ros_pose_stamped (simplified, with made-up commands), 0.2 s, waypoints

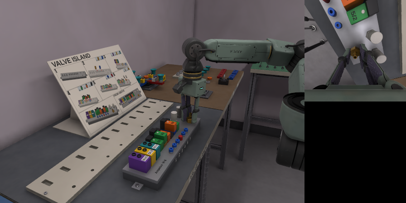R 556 -189 56, 0 0 -100, 92 -38 0, 24. Base. Camera 333 535 425, 43 -82 -38, -89 -46 -2
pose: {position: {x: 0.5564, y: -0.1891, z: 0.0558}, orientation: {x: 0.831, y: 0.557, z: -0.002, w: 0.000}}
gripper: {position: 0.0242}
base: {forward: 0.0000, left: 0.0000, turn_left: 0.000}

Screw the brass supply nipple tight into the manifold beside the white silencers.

pose: {position: {x: 0.5554, y: -0.1891, z: 0.0558}, orientation: {x: 0.938, y: 0.347, z: -0.002, w: 0.000}}
gripper: {position: 0.0144}
